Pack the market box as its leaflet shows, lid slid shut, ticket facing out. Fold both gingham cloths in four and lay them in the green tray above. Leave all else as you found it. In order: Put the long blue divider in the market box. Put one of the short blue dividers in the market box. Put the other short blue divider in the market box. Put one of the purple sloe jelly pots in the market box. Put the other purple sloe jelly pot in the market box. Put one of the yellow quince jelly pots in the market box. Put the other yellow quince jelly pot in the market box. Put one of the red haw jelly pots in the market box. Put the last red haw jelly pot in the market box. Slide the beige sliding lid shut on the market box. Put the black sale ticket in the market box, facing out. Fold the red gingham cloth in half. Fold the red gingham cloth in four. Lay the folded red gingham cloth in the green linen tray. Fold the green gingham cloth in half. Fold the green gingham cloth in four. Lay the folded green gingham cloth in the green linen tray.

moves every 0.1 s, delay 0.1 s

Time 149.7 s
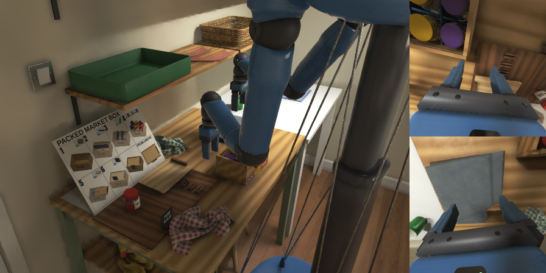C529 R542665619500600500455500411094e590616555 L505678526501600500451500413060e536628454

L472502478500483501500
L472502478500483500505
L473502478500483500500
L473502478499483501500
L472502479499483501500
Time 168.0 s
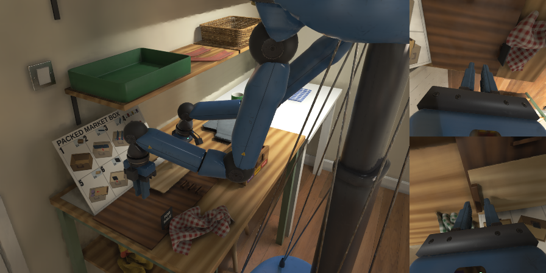C529 R473693544482598511449500414030e559616526 L449677460500600500586500449018e526636445

R500507501500500500504
R500510500
R500511500
R500510500
R500507500
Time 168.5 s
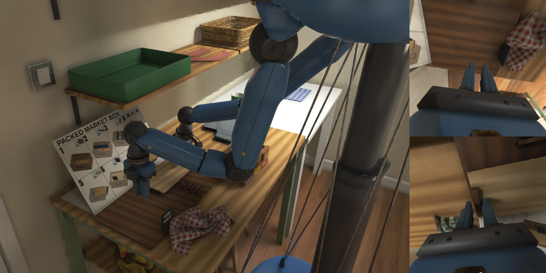C529 R472698544483598511449500414024e557614527 L449677460500600500586500449018e526636445

R500504500
hold
R501500500
hold
hold
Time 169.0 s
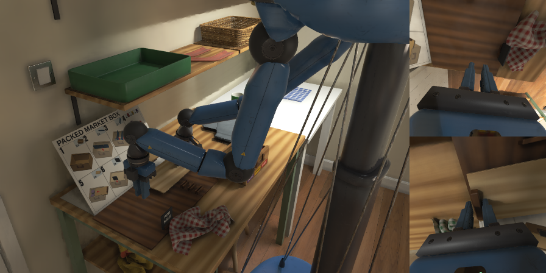C529 R472700544482598511449500414024e556612527 L449677460500600500586500449018e526636445

R500501500500500500476
hold
R500500500
hold
hold
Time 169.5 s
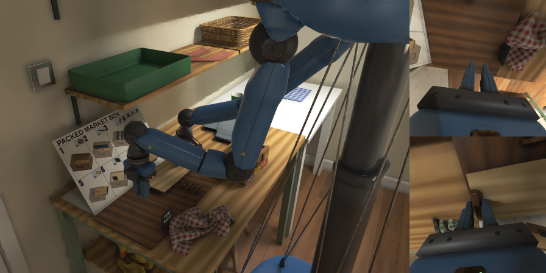C529 R472700544482598511449500414015e556612527 L449677460500600500586500449018e526636445

hold
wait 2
R501498500
R501495500
R499490500
R500486500
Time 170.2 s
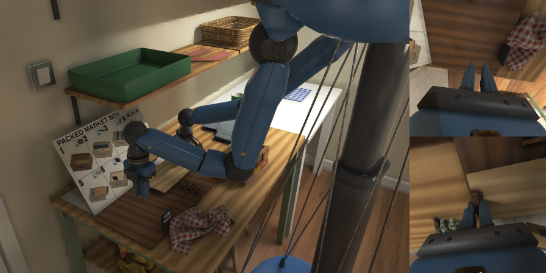C529 R473699544483598511449501414013e557613527 L449677460500600500586500449018e526636445

R504483503
R508481506
R513479509
R517478512
R521480515
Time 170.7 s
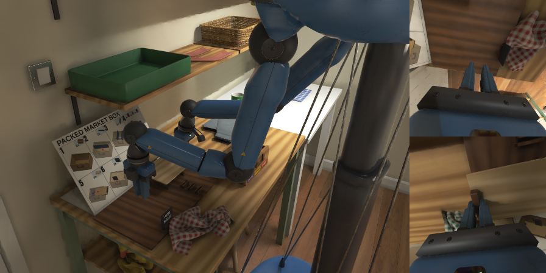C529 R476689547482598511449500414013e564619527 L449677460500600500586500449018e526636445

R524483518
R527489521
R530493524500501500500
R532495525
R533496525
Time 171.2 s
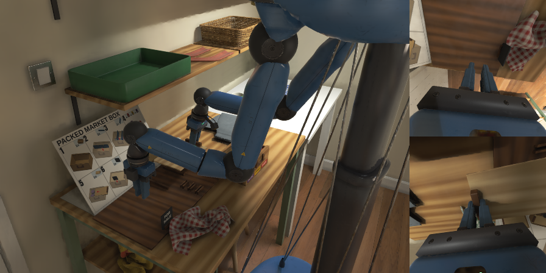C529 R490681558482598511449500414013e577627529 L449677460500600500586500449018e525636445

R533496526500501500500
R533496526
R533496525
R533496525
R532496526500501500500
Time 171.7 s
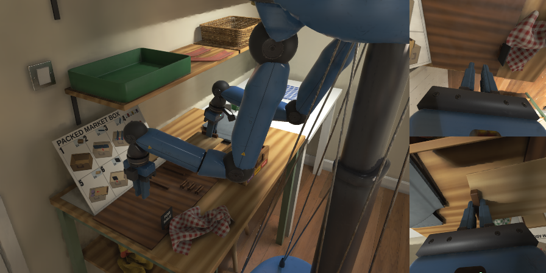C529 R508679572482598511448500415013e590632531 L449677460500600500586500449018e526636445

R533496525
R533496524500501499500
R533497523
R534498520500501500500
R534499517
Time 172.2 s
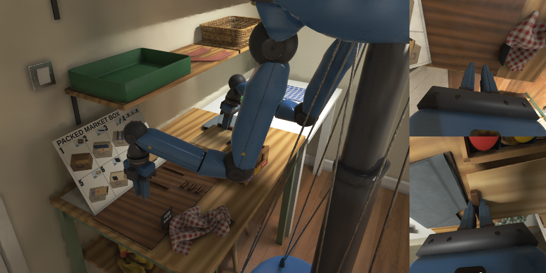C529 R526677586483598511447500415013e599635532 L449677460500600500586500449018e526636445

R535500514
R535501513500501499500
R535501513
R535500513500501500500
R535501512
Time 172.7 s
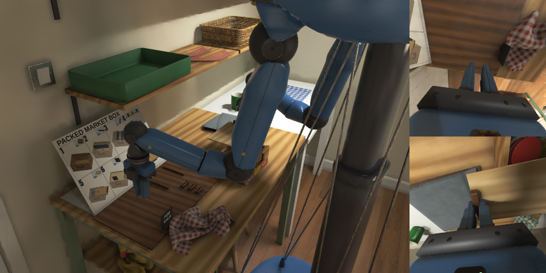C529 R546677595483598511446500416013e608636530 L449677460500600500586500449018e526636445

R535501512
R535501513
R535500513
R535501513500501500500
R535501513
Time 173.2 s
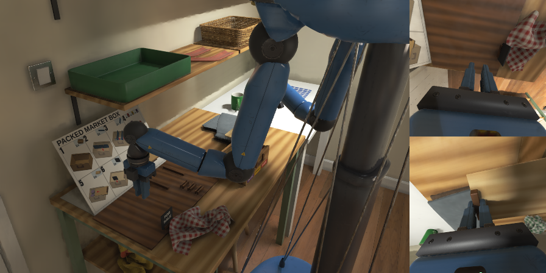C529 R565678602482598511445500416013e613637527 L449677460500600500586500449018e526636445

R535500513500501499500
R533501512
R527503509
R519505505
R510507501
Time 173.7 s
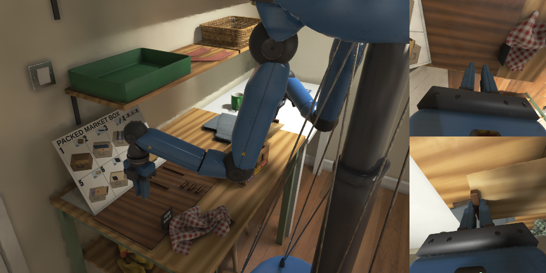C529 R584679609483598511445500417013e616637527 L449677460500600500586500449018e526636445

R503508498500501500500
R499507497
R498505498
hold
hold
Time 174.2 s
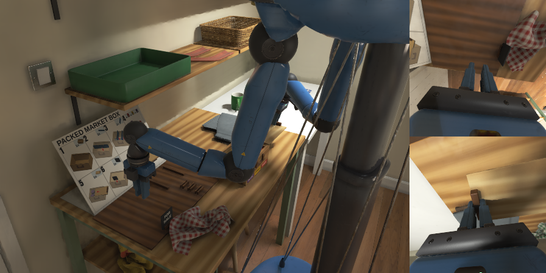C529 R585683609483598512444500417013e616637526 L449677460500600500586500449018e526636445

hold
R500500499
R499500498
R498500498
R498500497500499500500
R497500496
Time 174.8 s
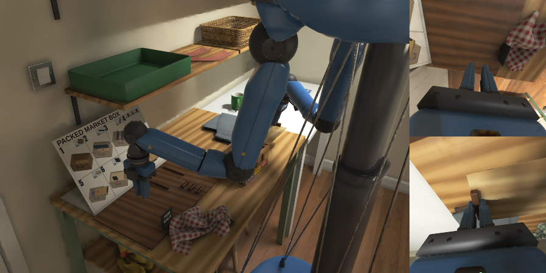C529 R585683608483598512444500417013e616637525 L449677460500600500586500449018e526636445

R497500496
R497500496
R496500494
R495500493
R495500493
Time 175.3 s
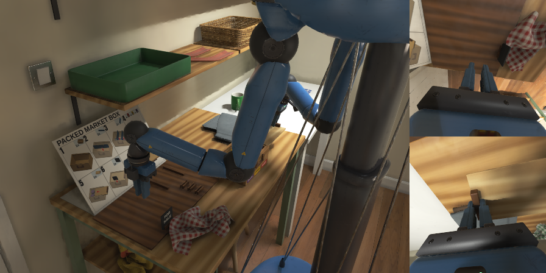C529 R584683606483598512444500417013e617638523 L449677460500600499586500449018e526636445

R496500493
R496500493
R496500493
R496500493
R495500492
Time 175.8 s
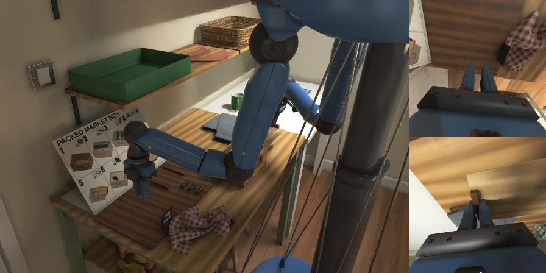C529 R582683604483598512444500417013e617638522 L449677460500600499586500449018e526636445

R494500491
R494500490
R494500490
R493500490
R494500490
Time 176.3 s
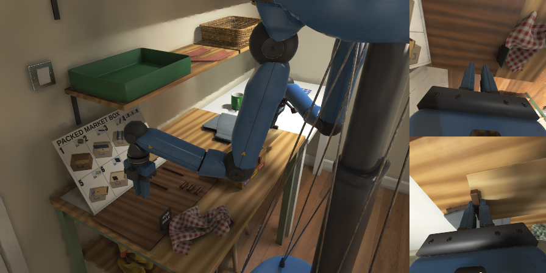C529 R580683601483598512444501417013e618638519 L449677460500600499586500449018e526636445

R495500492
R496500494
hold
hold
hold
R499501497
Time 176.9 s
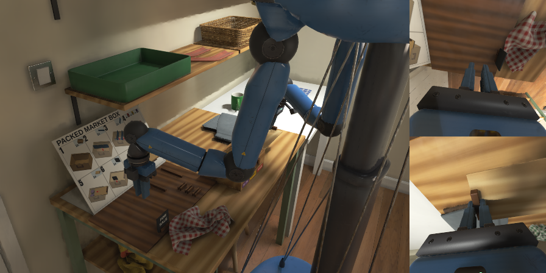C529 R578683598483598512444501417013e618638518 L449677460500600499586500449018e526636445

R500500498
R500500499
R501500501
R502499502
R502498503
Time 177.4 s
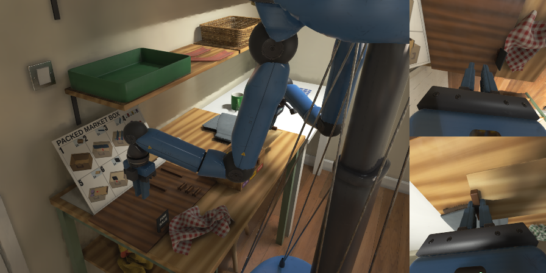C529 R578683599483598512445500417013e618638518 L449677460500600500586500449018e526636445

R502499503
R502499502
hold
hold
hold
R499499499
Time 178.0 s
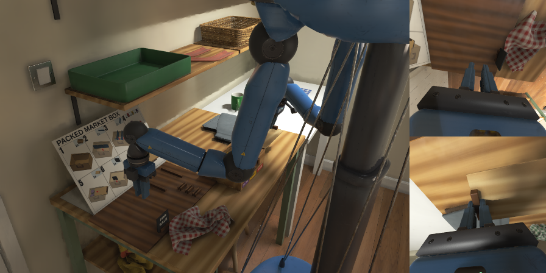C529 R579683600483598511444500417013e618638519 L449677460500600500586500449018e526636445

hold
R498499498
R498499498
R498500497
R497500497
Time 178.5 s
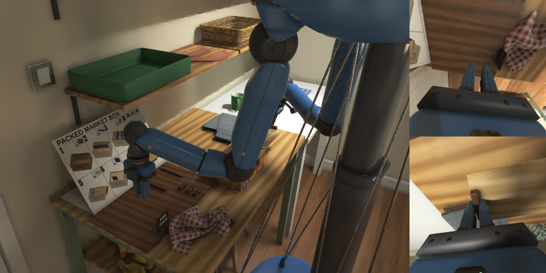C529 R578683599483598512444500417013e618638519 L449677460500600500586500449018e526636445

R497499496
R498499496
R498500497
R499500498
R500500498
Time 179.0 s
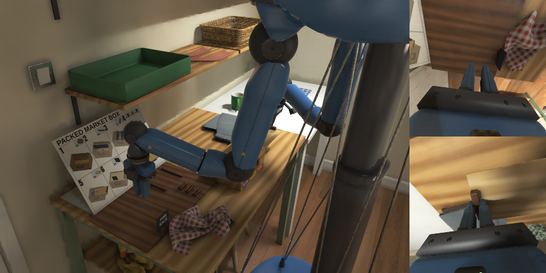C529 R577683597483598512444500417013e618638518 L449677460500600500586500449018e526636445

R500500499
R499501499
hold
hold
R500500500
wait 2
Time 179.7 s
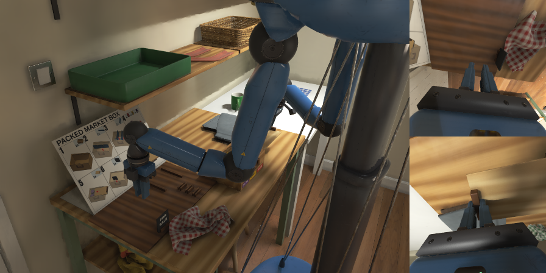C529 R577683597483598511445500417013e618638517 L449677460500600500586500449018e526636445

hold
R500500499
R499500498
R499500497
R499499497
R499499498
R498500498
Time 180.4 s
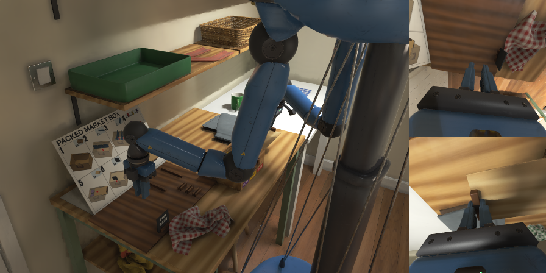C529 R576683596483598511444500417013e619638517 L449677460500600500586500449018e526636445

R498500497
R499499497
R499499498
R499500498
hold
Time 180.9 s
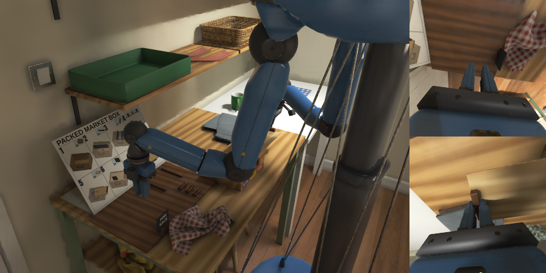C529 R575683594483598512444500417013e619638516 L449677460500600500586500449018e526636445

hold
R500499500
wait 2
R499500499
R498500497
R497499495
R496499494
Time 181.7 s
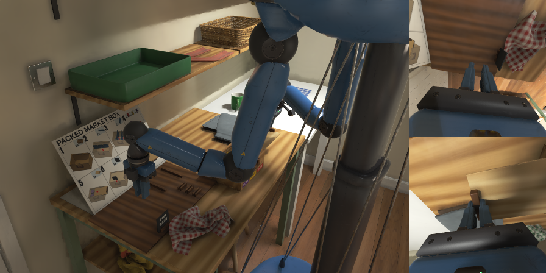C529 R575684594483598511444500417013e619638516 L449677460500600500586500449018e526636445

R495500492
R495500492
R495499492
R494499492
R494499492
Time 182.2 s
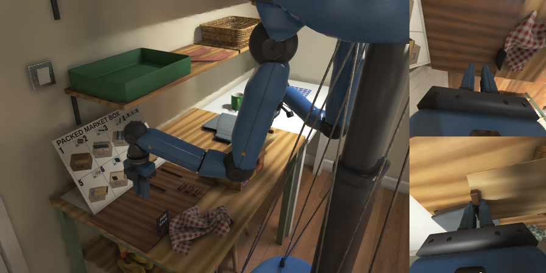C529 R572683590483598512444500417013e620638514 L449677460500600500586500449018e526636445

R495500492
R496500492
R496499493
R496499495
R497500497
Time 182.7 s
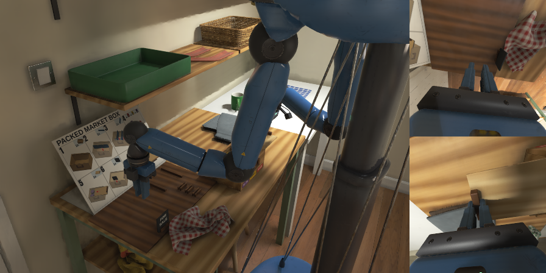C529 R570683585483598512444500417013e622638512 L449677460500600500586500449018e526636445

hold
R500499500
hold
hold
R499500498
R498500496
